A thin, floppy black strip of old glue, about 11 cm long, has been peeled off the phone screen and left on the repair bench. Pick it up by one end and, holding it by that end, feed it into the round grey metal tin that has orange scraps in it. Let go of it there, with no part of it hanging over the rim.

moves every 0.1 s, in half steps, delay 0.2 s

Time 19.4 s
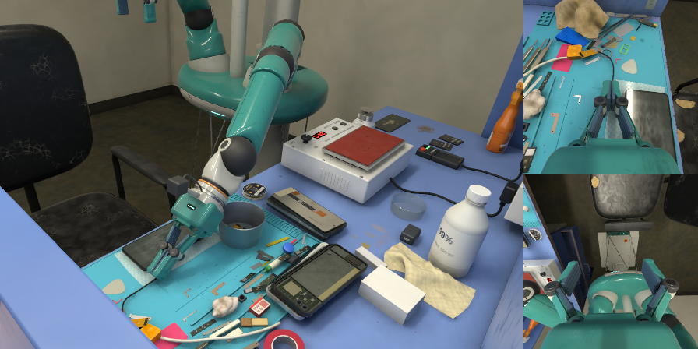C531 R429541492500600500425500566096e433500561 L465615369451559436420500560000e511557473

L508450509
L508452509
L508462509
L505476507
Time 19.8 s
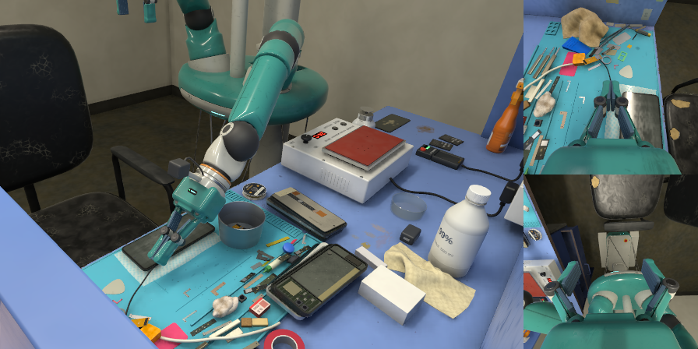C531 R429541492500600500425500566096e433500561 L466608370451559435420500560000e513547473

hold
hold
hold
hold
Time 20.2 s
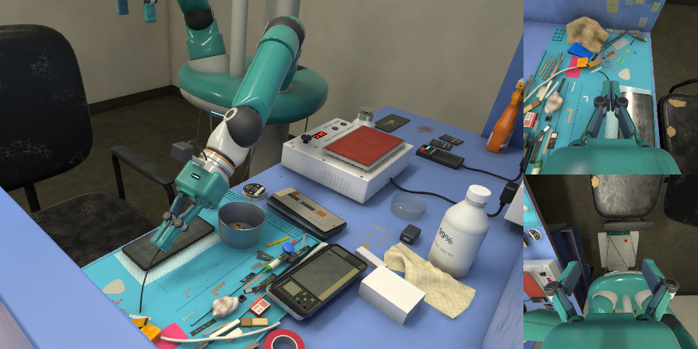C531 R429541492500600500425500566096e433500561 L467602371451559436420500560000e514542474

L501490501
L501480501501500499500
L503464505504500498500
L508450509507500495500
L518434519512500489500
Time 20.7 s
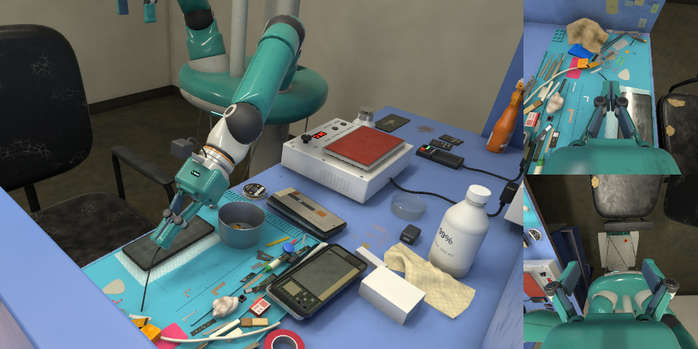C531 R429541492500600500425500566096e433500561 L467599372452560436420500560000e514541474

L529426528518500486500
L541424542523500483500
L553430552529500480500
L562440560530500478500
